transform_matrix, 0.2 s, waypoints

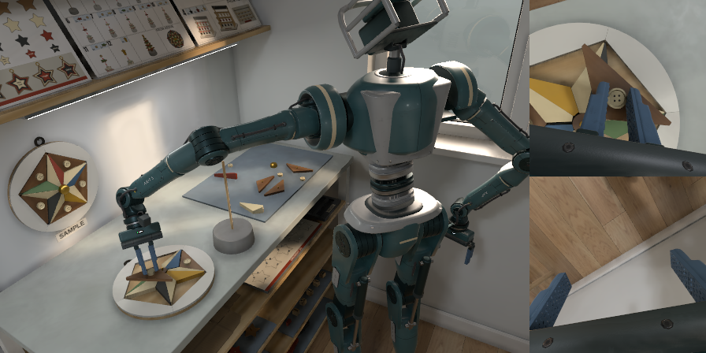R 38 -334 630, 0 2 -100, 95 32 1, 110. L 21 752 952, -54 -5 -84, -9 100 1, 21. Base. Camera -926 670 1700, 84 -24 -48, -32 -95 -8
right matrix: -0.325 0.946 0.002 0.038 0.946 0.325 0.019 -0.334 0.017 0.008 -1.000 0.630; gripper: 0.110
left matrix: -0.837 -0.094 -0.539 0.021 -0.082 0.996 -0.046 0.752 0.541 0.005 -0.841 0.952; gripper: 0.021
base: 0.000 0.000 0.000

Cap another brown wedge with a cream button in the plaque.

right matrix: -0.326 0.945 0.003 0.039 0.945 0.326 0.018 -0.334 0.017 0.008 -1.000 0.630
left matrix: -0.841 0.037 -0.540 -0.004 0.028 0.999 0.024 0.765 0.541 0.005 -0.841 0.949; gripper: 0.000
